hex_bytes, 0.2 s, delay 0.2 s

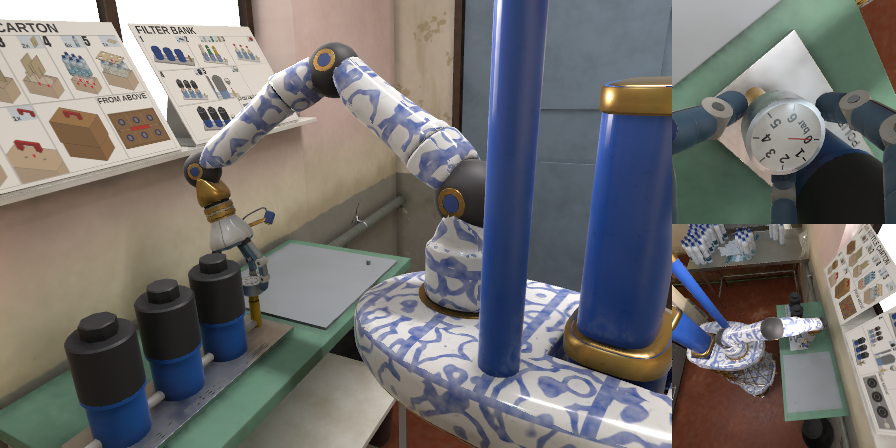R -196 437 912, 32 93 -20, -9 -18 -98, 49, tips 0 -35 147, 28 16 147, -27 15 147. Base. Camera 541, -2 32 95, 100 5 0

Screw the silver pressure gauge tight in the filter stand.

8027F680765C710CDEC908008967BC75D7967A08A87997A3800800800
